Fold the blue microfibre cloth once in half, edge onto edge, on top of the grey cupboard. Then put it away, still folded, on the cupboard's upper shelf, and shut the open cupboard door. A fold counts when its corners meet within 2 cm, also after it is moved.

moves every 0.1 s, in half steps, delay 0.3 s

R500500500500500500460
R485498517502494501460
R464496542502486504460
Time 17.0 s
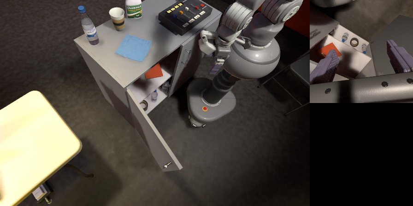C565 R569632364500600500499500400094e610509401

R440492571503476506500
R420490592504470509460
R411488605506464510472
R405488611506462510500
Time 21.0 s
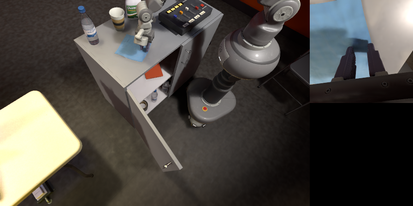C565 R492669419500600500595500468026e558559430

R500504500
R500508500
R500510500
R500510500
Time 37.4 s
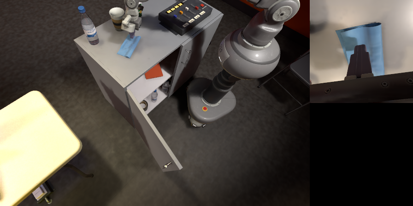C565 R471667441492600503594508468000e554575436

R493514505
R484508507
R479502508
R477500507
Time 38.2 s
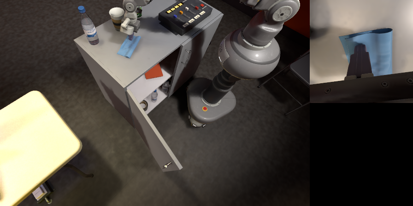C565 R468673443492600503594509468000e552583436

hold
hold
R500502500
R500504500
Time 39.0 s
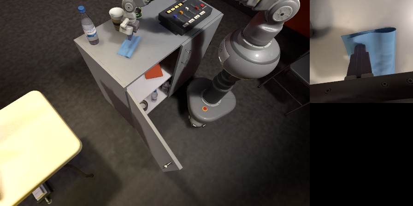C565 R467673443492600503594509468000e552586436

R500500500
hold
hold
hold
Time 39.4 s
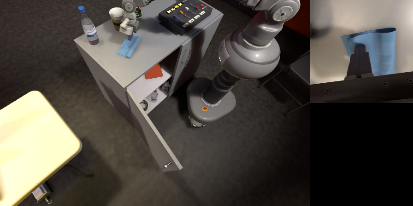C565 R467673443491600503594509468000e552586436

hold
hold
R496500502502500504500
R491500504503500506500
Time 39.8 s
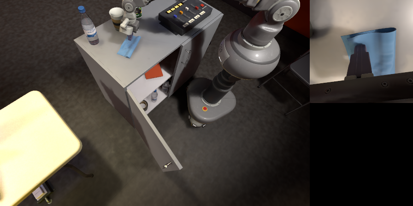C565 R467673443492600503594509468000e552586436

R485500505504500509500
R483500506503500511500
hold
hold
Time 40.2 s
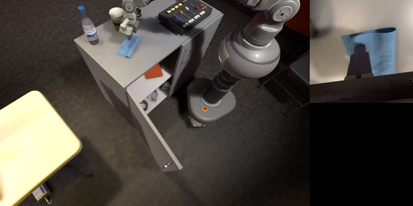C565 R467673444490599504594511468000e552586436

hold
hold
R508502498499500497500
R517502494499500495500
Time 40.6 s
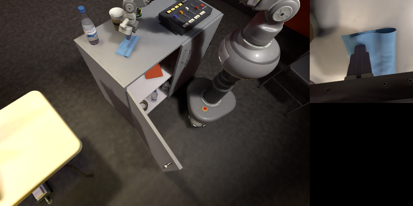C565 R465673444486599505594515468000e552585436

R528502491498500492500
R534504490497500489500
R535504488495500488500
R532502489495500488526
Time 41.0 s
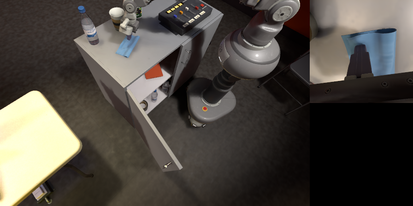C565 R466673444487599505594514468000e552584436

R526494492497500489500
R519484495496500491500
R519480499496500491500
R521480500496500491500
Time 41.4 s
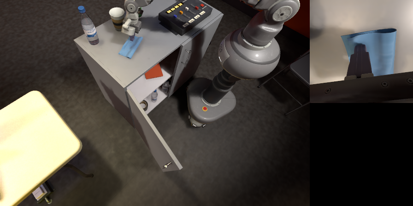C565 R471673442493600502595507468000e553581437

R518486501
hold
hold
hold
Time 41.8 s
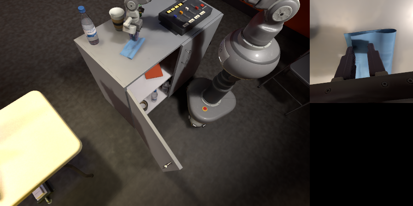C565 R474671442498600501595502468026e553579438

hold
R506504501
R512510503499502497500
R512514503
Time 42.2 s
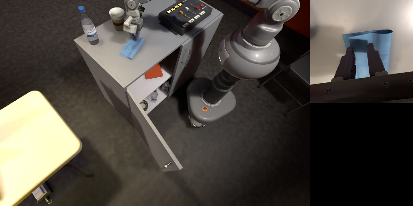C565 R475670442499600500595501468026e553578438

R509514501
R504514500
R503512499
R502510501
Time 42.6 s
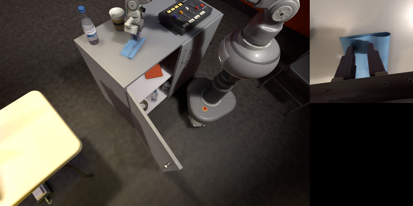C565 R477672442500600500595500467026e553578438

hold
R500504500500500500490
R500504500500500500490
R500504500500500500490
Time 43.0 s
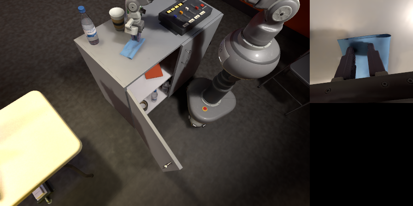C565 R477673442500600500594500467026e553579438

hold
hold
R503504499500500500492
R503504499500500500492
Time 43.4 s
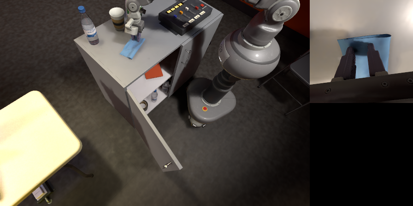C565 R477673442500600500594500467019e553579438

R503502499500500500495
hold
hold
hold
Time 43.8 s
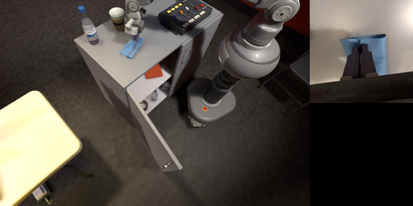C565 R477673442500600500594500467002e553578438

hold
R500498500499498497500
R497492501
R492492502
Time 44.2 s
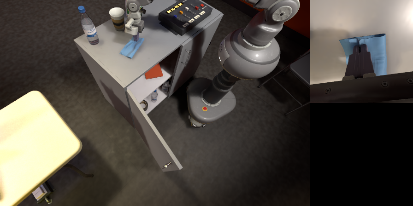C565 R477673442500600500594500467002e553578439

R488494505500500500536
hold
hold
hold
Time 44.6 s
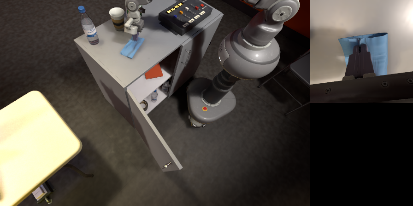C565 R476673442501600500595499468002e553579438

hold
hold
hold
hold
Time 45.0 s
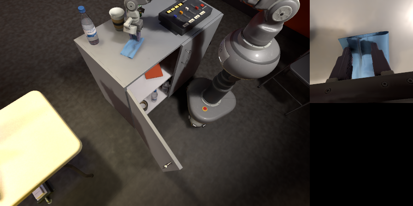C565 R475673443501600500595499468038e553581438

R500496500
R500482500
R500466496
R501454482
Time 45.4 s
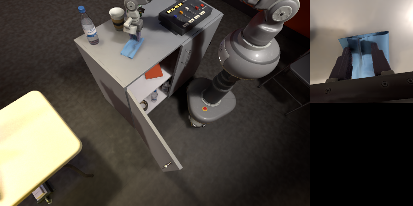C565 R475673443501600500595499468038e553581438

R503450467
R506456457
R505462459
R506474471
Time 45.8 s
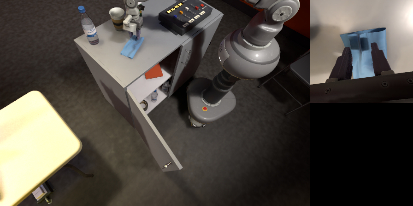C565 R475668441500600500595500468038e553578438

hold
hold
hold
hold
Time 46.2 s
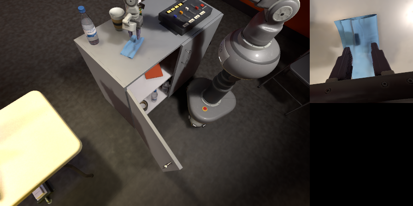C565 R476662435501600500595500468038e554572435

R487514490500500500486
R474530480
R465544473
R467548474501498503500
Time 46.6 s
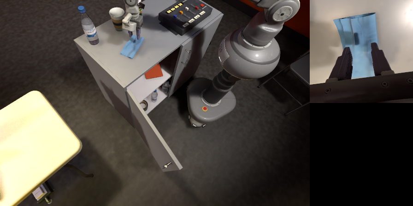C565 R476662435501600500595499468038e554571435

R476544481501498503500
R487540490
R493532496
R498524499
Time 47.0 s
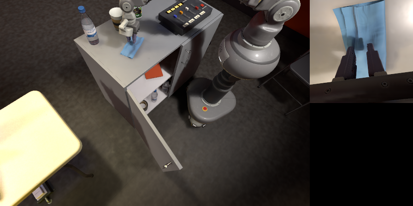C565 R471668431501600500595499468024e551582431

hold
R500506500
hold
R500504500500500500490
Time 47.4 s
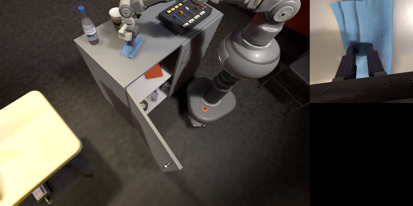C565 R470673430500600500595500469024e550589429

R500502500500500500490
R503502499500500500490
hold
R503504499498500499493
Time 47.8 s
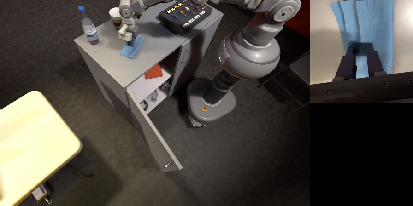C565 R470673430500600500595500469024e550589429

R502504501498500499493
R500504500499500497493
hold
R503504499501500498495
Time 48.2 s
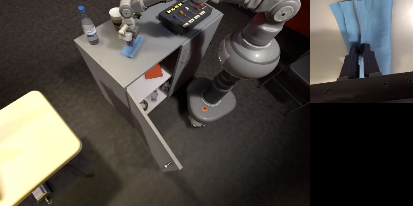C565 R470673430499600500595501469014e551589429

hold
hold
hold
hold
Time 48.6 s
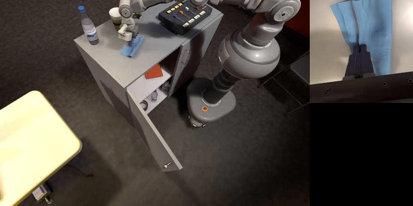C565 R470673430500600500595500469002e550590429

R500498500500502500500
R500492500501502503500
R496488502
R494486503501500505500
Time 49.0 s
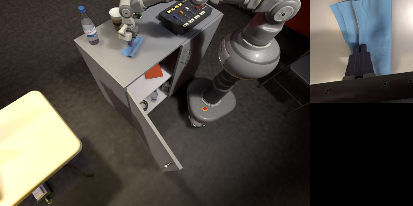C565 R470673430500600500595500469002e550590429

hold
hold
R499498502
hold
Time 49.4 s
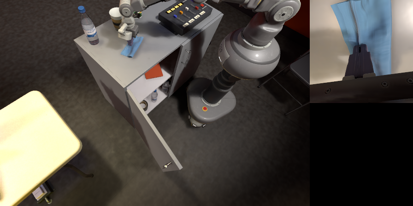C565 R469672431498600501595502468002e551588429

hold
hold
R500500500500500500518
hold
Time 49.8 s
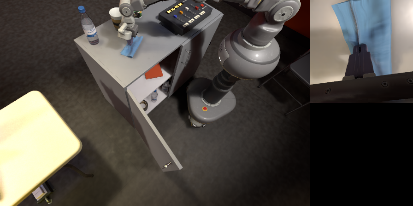C565 R468672431497600501595503468002e551587429

hold
hold
hold
hold
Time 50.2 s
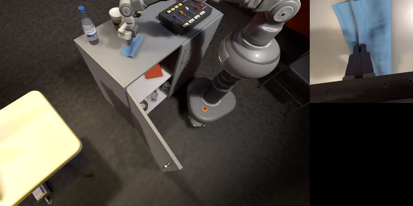C565 R468672431497600501595503468002e551587429

R501488498
R502472501
R510456506500500500518
R528450519
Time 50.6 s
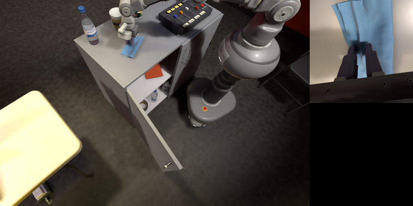C565 R468672431497600501595503468020e551587429

R540452526499500497500
R547458530499500495500
R539468525
hold
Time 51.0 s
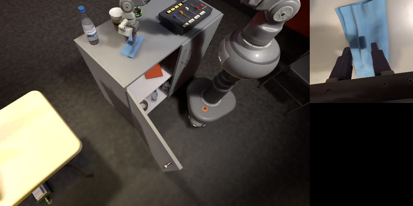C565 R471666432497600501595503468038e552581431

hold
R504498500
hold
hold
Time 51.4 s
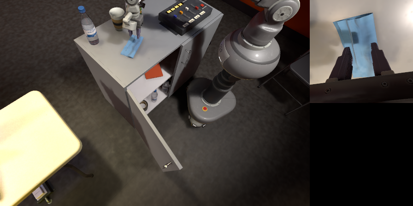C565 R476661436499600500595501468038e555570435

R508510479498498499500
R514520460498494499500
R521534445498492499500
R521542445500492500500
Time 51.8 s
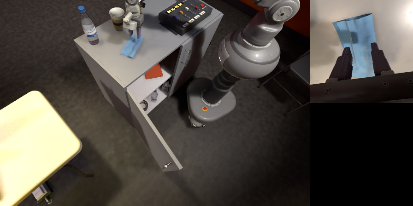C565 R477661436500600500595501468038e555569435

R516550461500494500500
R510552478
R504544493
R503534499
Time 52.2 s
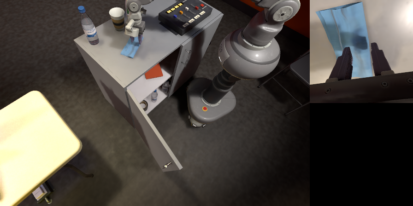C565 R479666428500600500596500472038e555569433

R500520500
hold
hold
R500504500500500500497
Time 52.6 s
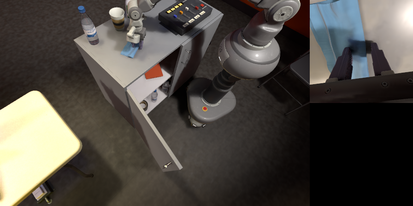C565 R480673426500600500596500473038e553572432

hold
hold
R502502501499500497496
R502502501499500497497
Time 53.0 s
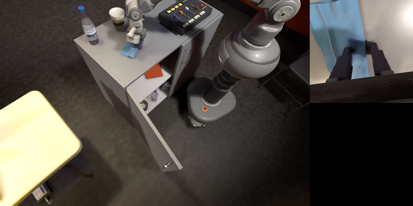C565 R480674426500600500596500473038e553573432

hold
R503504499500500500497
hold
R503504499500500500497
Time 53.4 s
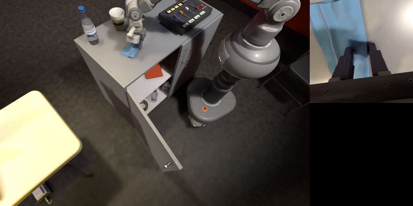C565 R480674426500600500596500473032e553573432

hold
R502502501499500497497
hold
R503502499499500497497
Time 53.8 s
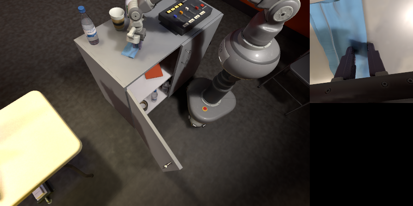C565 R480674426499600500596501473026e553572432

R503504499500500500500
R503504499500500500497
hold
R502504501501500498497
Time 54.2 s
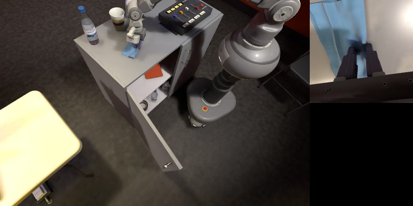C565 R480674426500600500596500473021e553573432

hold
R502504501501500498497
hold
R503504499498500499497
